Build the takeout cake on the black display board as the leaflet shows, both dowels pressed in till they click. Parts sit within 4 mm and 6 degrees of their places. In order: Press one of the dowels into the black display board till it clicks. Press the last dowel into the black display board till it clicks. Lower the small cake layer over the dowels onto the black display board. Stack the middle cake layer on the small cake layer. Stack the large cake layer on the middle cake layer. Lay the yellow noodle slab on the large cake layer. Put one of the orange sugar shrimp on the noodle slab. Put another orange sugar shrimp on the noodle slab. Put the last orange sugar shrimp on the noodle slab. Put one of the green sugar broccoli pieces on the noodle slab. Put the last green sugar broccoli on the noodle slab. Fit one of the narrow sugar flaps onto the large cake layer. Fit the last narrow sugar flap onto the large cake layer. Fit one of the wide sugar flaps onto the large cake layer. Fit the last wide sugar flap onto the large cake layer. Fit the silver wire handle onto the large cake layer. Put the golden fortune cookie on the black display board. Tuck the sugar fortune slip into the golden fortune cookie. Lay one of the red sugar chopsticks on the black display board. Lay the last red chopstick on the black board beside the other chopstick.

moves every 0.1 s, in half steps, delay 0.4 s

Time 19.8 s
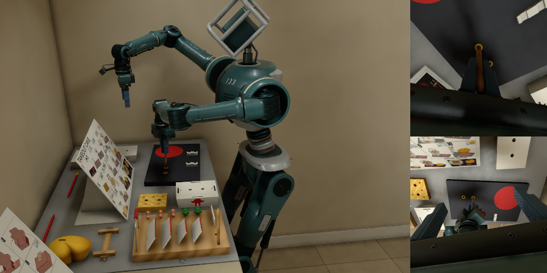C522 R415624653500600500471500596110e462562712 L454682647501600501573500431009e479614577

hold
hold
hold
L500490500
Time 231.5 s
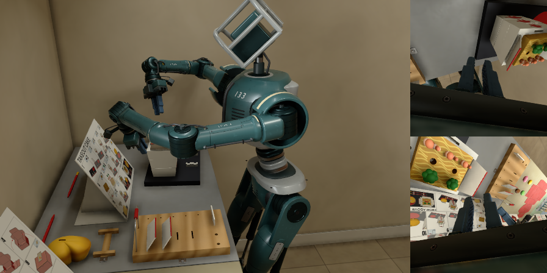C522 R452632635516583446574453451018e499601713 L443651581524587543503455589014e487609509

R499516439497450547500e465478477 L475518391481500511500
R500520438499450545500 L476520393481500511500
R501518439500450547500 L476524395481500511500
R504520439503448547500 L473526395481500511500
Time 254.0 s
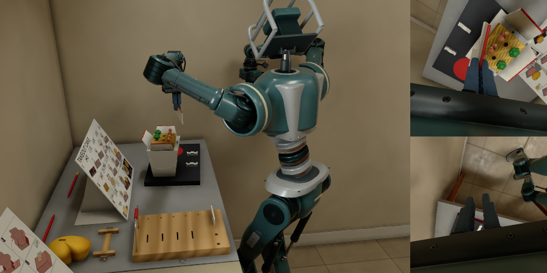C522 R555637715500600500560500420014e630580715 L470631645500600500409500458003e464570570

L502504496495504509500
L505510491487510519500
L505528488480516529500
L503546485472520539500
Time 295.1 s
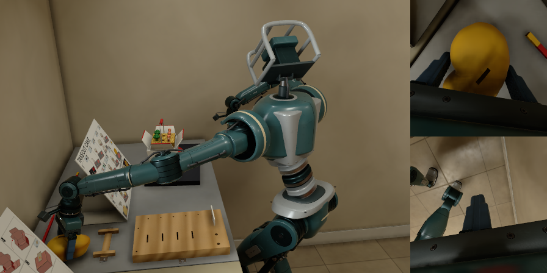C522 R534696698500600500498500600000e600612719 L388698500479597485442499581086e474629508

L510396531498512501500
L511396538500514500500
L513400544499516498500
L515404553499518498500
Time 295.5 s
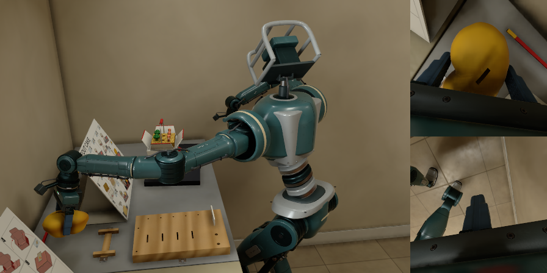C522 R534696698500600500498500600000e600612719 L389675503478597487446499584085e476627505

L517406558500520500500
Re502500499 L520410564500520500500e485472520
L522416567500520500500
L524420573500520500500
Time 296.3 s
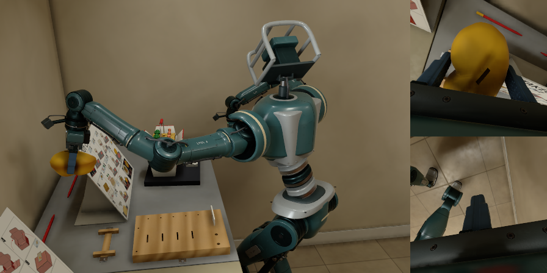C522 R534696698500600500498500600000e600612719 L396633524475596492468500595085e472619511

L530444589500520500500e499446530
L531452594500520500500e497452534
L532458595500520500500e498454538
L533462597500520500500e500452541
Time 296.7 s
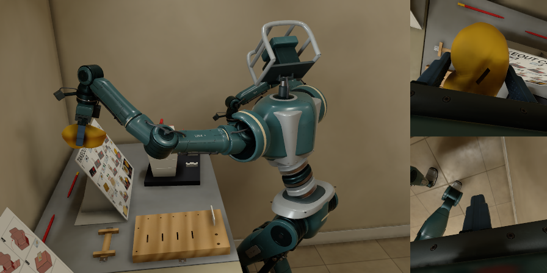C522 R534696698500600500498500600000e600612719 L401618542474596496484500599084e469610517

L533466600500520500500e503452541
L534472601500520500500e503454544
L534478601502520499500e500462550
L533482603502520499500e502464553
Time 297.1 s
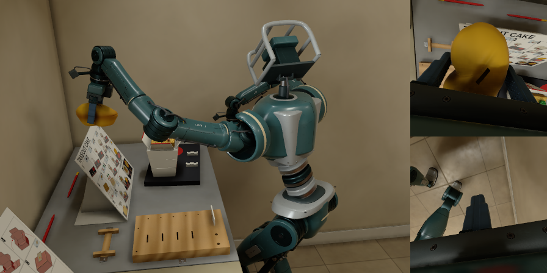C522 R534696698500600500498500600000e600612719 L408608563473596500499500600085e469599524

L536488603500520500500e506464555
L536492603500520500500e504470559
L536496603500520500500e501480561
L534502604500522500500e501484564
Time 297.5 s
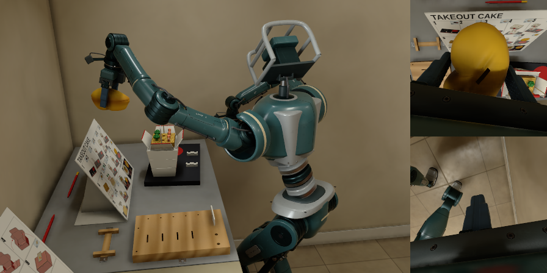C522 R534696698500600500498500600000e600612719 L415602585474596504514500599085e469590534

L533508603500522500500
L536514603500520500500
L534518601501520502500
L533524600501520502500
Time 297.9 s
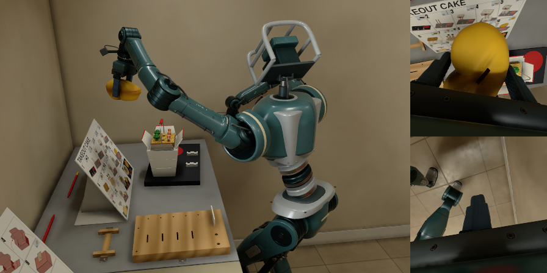C522 R534696698500600500498500600000e600612719 L423600608475597507529500596085e470583547

L535528598500520500500
L535536598502520499500
L532540595502520499500
L531546591500520500500
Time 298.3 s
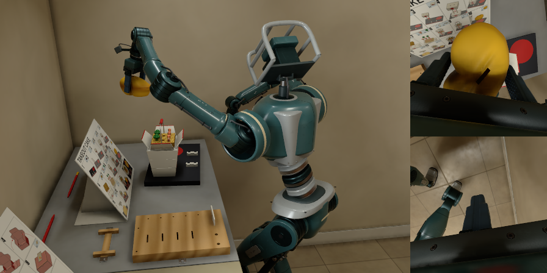C522 R534696698500600500498500600000e600612719 L430603631476596511544500590085e470582562

L530552589500520500500
L530558587501520502500
L528564581501520502500
L526572575500520500500
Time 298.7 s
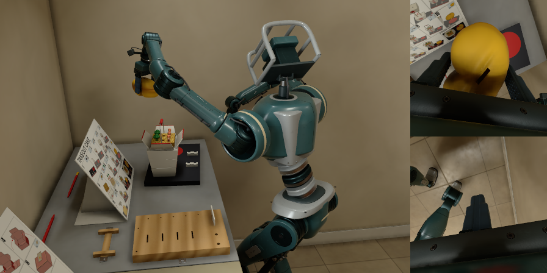C522 R534696698500600500498500600000e600612719 L437611652479597515558500582085e471584578

L525576571500520500500
L522582565501518502500
L519586557501516502500
L514592548500514500500
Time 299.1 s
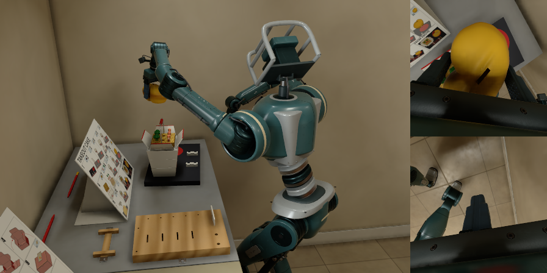C522 R534696698500600500498500600000e600612719 L444624672481597518570500572084e473590592

L513596541500512500500
L512600534500510500500
L509600526501510502500
L504596517
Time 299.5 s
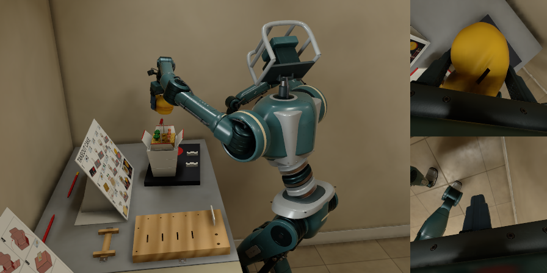C522 R534696698500600500498500600000e600612719 L448643686484597520579501561084e475600603

L503584510502504499500
L504560505
L501538502
L500516500
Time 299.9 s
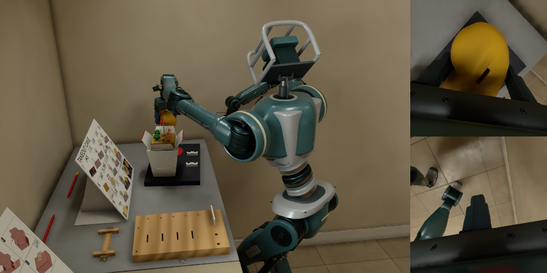C522 R534696698500600500498500600000e600612719 L451665694485597521584501554084e476611609

hold
L499498498
L500498500
hold
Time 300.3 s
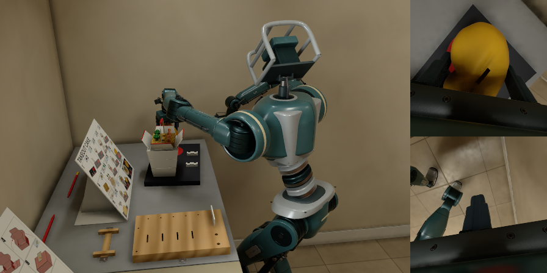C522 R534696698500600500498500600000e600612719 L452679696486597522585500553084e476619610

Le504488502
Le507480505
hold
hold
hold
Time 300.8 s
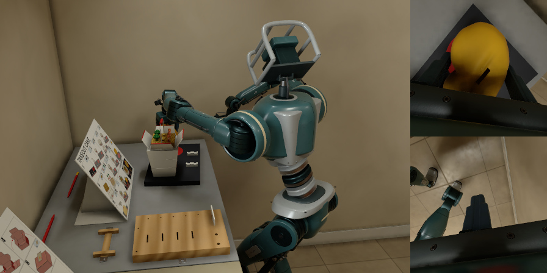C522 R534696698500600500498500600000e600612719 L452680696487597522585500553084e475619610

L500510500
L500526500
L500542500
L500550500
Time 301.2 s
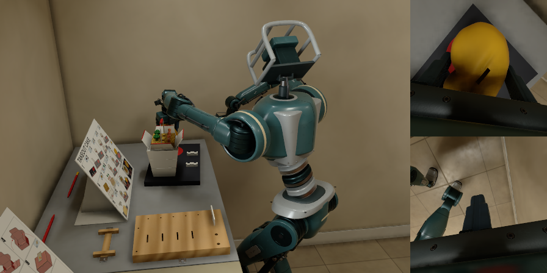C522 R534696698500600500498500600000e600612719 L452680696486597522585500553084e476617611

L502544499e502516506
L500528500
L500510500
hold
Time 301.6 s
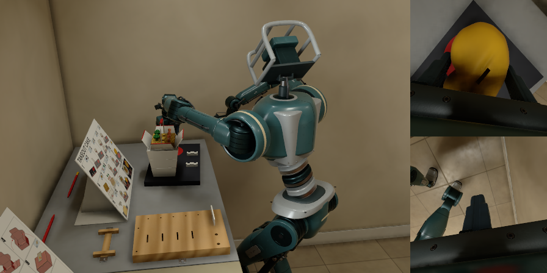C522 R534696698500600500498500600000e600612719 L451687696486597522585500553084e476620611

hold
hold
L503510500
L504520499498502501500
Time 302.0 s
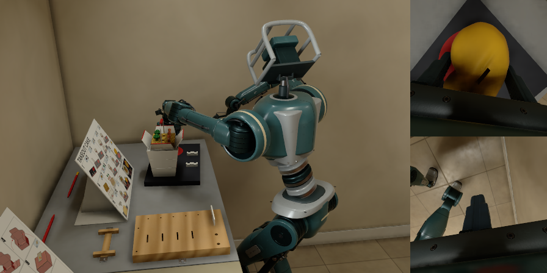C522 R534696698500600500498500600000e600612719 L452693696487597522585500553084e477623612

L504524499
L502520499500500500526
hold
hold
hold
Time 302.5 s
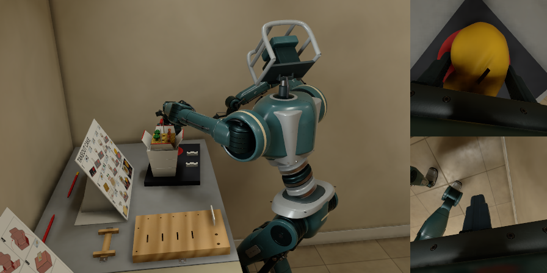C522 R534696698500600500498500600000e600612719 L452695695486597522585500552084e477624612

hold
hold
hold
hold
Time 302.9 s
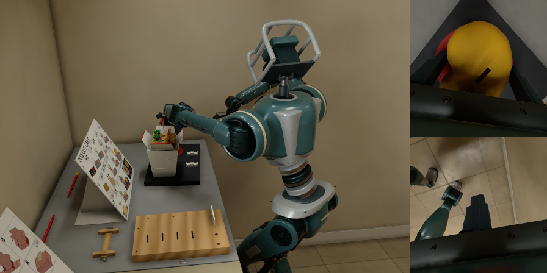C522 R534696698500600500498500600000e600611719 L452698695486597522585500552103e477625613

R497482490500504500520 L505482496
R494462474500510500500 L506460492
R487450446500524500500 L507440486
R479448424502540499500 L512430483
R475454414502556499500 L512420480
R476460408499566498500e439460470 L514410476499500498500
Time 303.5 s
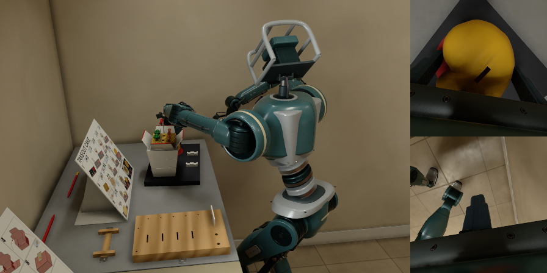C522 R533694697500600500499500600000e600611719 L453696695486597522585500552110e477624612

R476466405499570498500e437456464 L516404469496500498500
R475470404500570500500e433460460 L516402463495500497500
R475474404500570500500e433462454 L517404458493500495500
R475476404500572500500 L517406452491500495500
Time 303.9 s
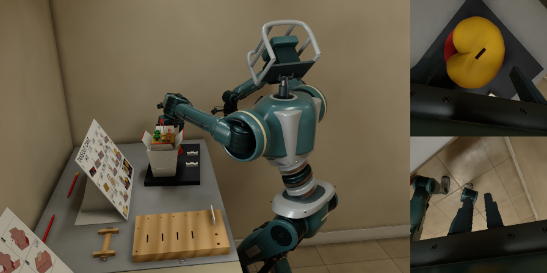C522 R529683682500600501527500596020e592604716 L455681692486596522585500552110e473614607

R473478405500572500500 L518410446491500495500
R472480404500570500500 L517412439491502495500
R472484401500570500500e439466423 L519416432491502495500e500452450
R472488401498570501500e445468418 L518424425491500495500e502454446
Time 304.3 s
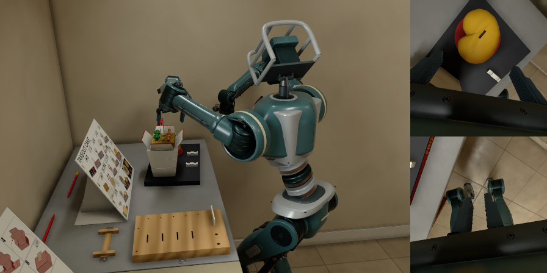C522 R524677661500600500572500570020e577595707 L458660684488597519585500552110e472601599

R472494401498570501500 L518432418492500494500
R472498401500566500500 L518440412491500492500
R475508407500552500500 L517452405489500493500
R479518421500538500500 L516464401491500495500
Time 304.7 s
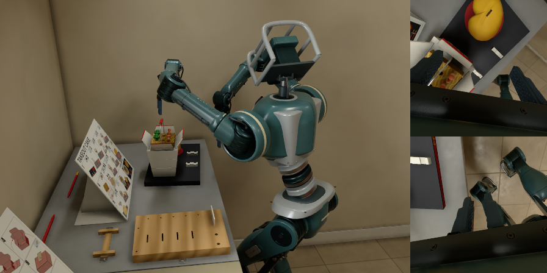C522 R518672640501600501597499523020e563587691 L462640671491599513586501552110e472590589

R484524446498522501500 L517488398491500495500
R490524469498510501500 L515514399491500495500
R497514490 L510542421493500495500
R500504497 L507560445495500497500e486522449
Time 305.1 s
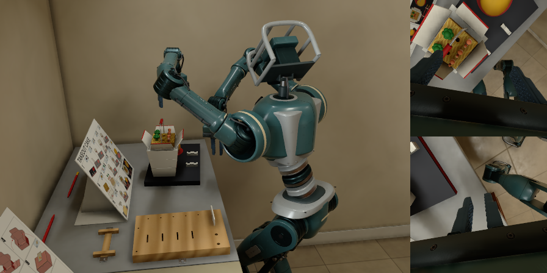C522 R512672618501600500597500476020e551584672 L466627652496600507585500552110e471583574

L504558471e491516474
L501540489
L500520497
L500506500
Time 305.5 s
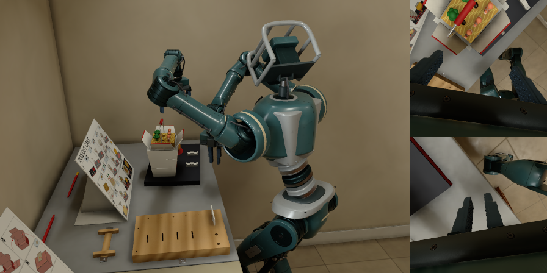C522 R509676610500600500594500466020e547586665 L470629631499600502586500552110e468585556

hold
hold
B500500501
B499504508
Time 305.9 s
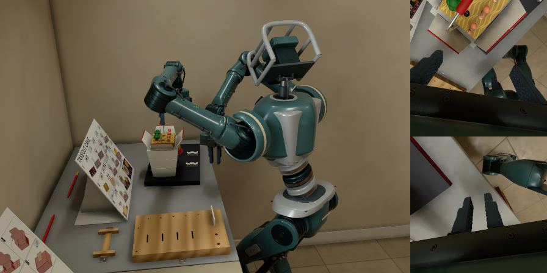C522 R510676610500600500594500466020e547586665 L470638627500600500586500552110e466588552

B496510521
B492517535
B489523548
B487528558
B486530565
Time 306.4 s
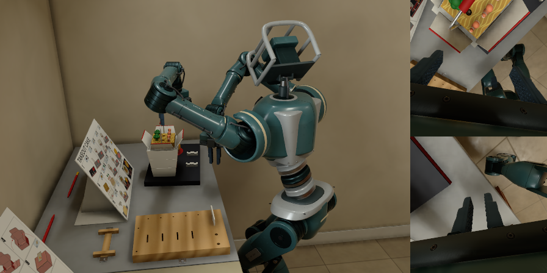C522 R509676608500600499595500467020e546586664 L469638625499600500585500553110e466588551

B485532568
B485532568
B486530564
B487527558
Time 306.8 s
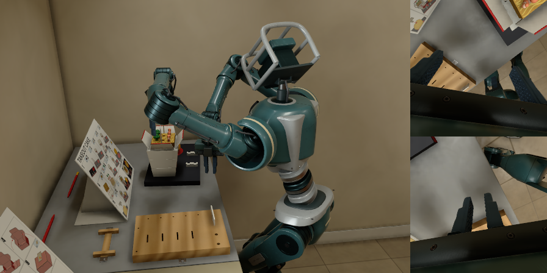C522 R504676585500600499598500482020e534586649 L463638596500600500575500566110e470588526

B489523549
B492517537
B496510522
B499504509
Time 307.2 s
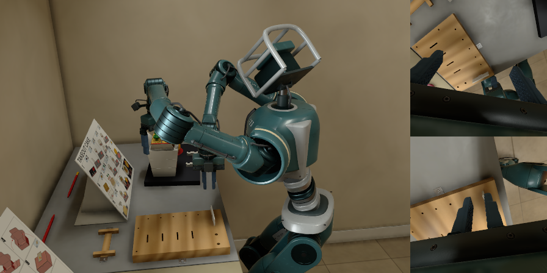C522 R504676555500600500600500503020e519586623 L461638557500600501561500580110e482588490

L500500503499500498500
hold
L500500500
hold
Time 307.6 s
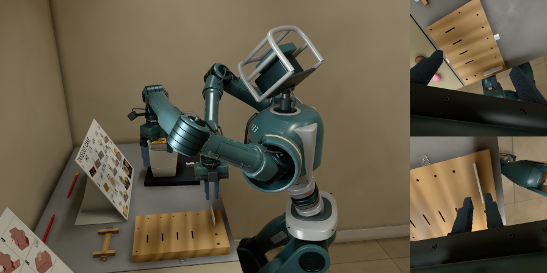C522 R506676541500600500599500512020e514586607 L463638539499600501553500585110e493588470

hold
R503512500
R506526501
R504542502
R500552500
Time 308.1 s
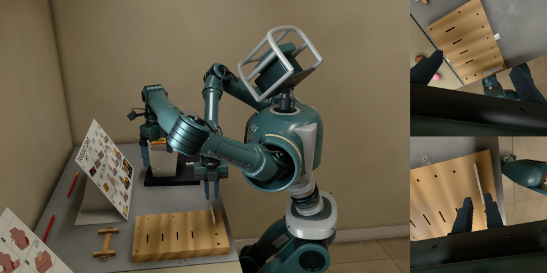C522 R506676541500600500599500512020e514586607 L463638539500600500553500585110e493588471

R500544500
R500528500e491520495
R502514499e493514501
R500504500
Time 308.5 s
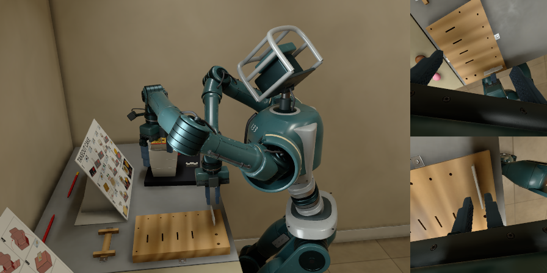C522 R506683541500600500599500512020e513588606 L463638539500600500553500585110e493588470

hold
hold
R498514501500502503500e491514502
R498530504e484530506
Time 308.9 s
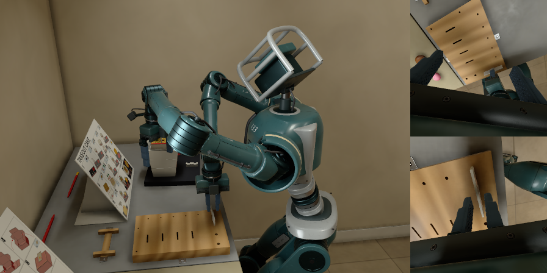C522 R506689541500600500599500512020e511592604 L463638539500600500553500585110e493588470

R500532503e482538507
R500528500e484538508
R499516498e490524503
Re496508501
hold
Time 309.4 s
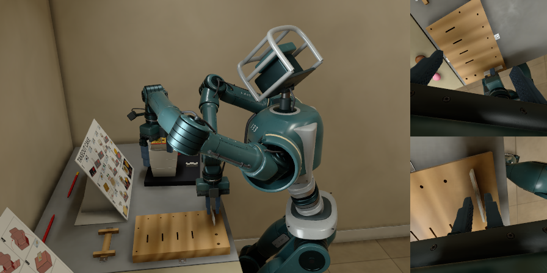C522 R506693542499600500599501512020e509596604 L463638539500600500553500585110e493588470

R500500500500500500487
hold
hold
hold
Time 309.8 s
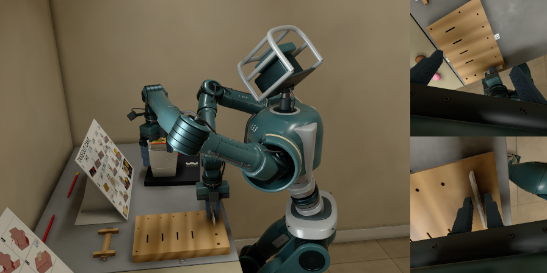C522 R506696542499600500599501511020e506601605 L463638539500600500553500585110e493588470

hold
hold
R500500500500500500506
hold
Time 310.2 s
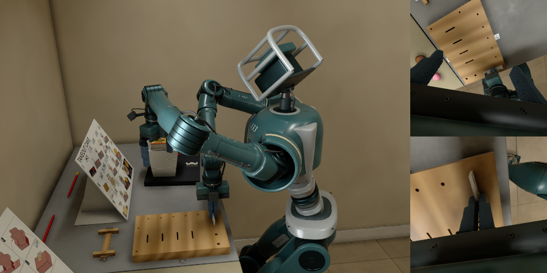C522 R506696542499600500599501511004e506601605 L463638539500600500553500585110e493588470

hold
hold
hold
hold
R501500502500500500497
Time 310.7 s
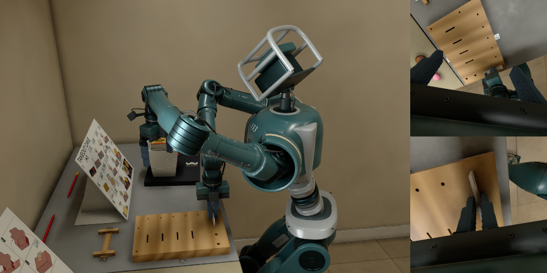C522 R506696542499600500599501511010e506601605 L463638539500600500553500585110e493588470

hold
hold
hold
hold
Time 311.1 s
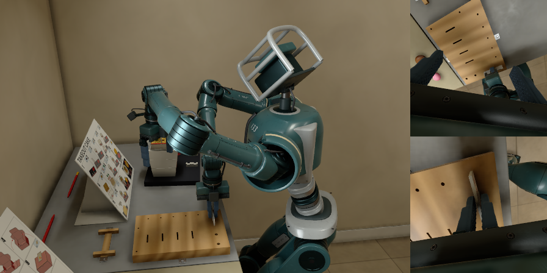C522 R506696542499600500599501511009e506601605 L463638539500600500553500585110e493588470

R499500498500500500497
hold
R500500500500500500504
hold
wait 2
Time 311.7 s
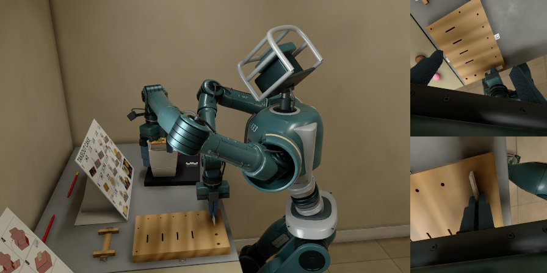C522 R506696542499600500599501511003e506601605 L463638539500600500553500585110e493588470

R500484500
R500464500
R500450503
R498438507
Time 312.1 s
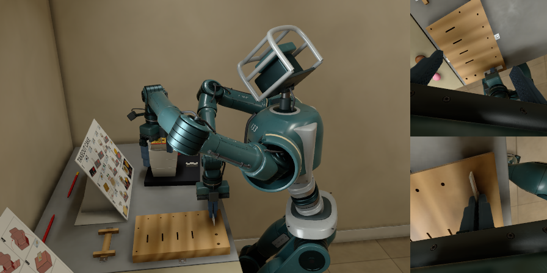C522 R506696542499600500599501511003e506601605 L463638539500600500553500585110e493588470

R492422522
R486412540
R482416559500502500500
R476424572
